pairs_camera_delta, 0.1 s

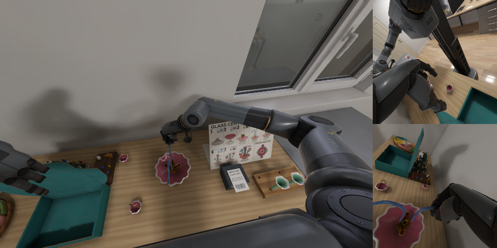R -74 84 606, -3 69 73, -95 -24 19, 0, tips 16 45 122, 24 53 124, 6 52 123, -14 43 56. L -427 166 364, 0 68 74, -96 -22 20, 47, tips 17 -3 124, 27 -89 125, 6 -44 75, -13 -40 66. Base. Head -10 48. Camera 797, 0 -67 -74

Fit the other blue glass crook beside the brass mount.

R: position x=+0 y=+3 z=+4 thumb thumb_x=+3 thumb_y=+13 thumb_z=-5 index index_x=-1 index_y=-9 index_z=-3 middle middle_x=+0 middle_y=-4 middle_z=-2 ring ring_x=+0 ring_y=+0 ring_z=+0 | L: position x=+0 y=+0 z=+0 grip=-1 thumb thumb_x=+0 thumb_y=+0 thumb_z=+0 index index_x=+0 index_y=+0 index_z=+0 middle middle_x=+0 middle_y=+0 middle_z=+0 ring ring_x=+0 ring_y=+0 ring_z=-1 | base forward=+0 left=+0 turn_left=+0.0
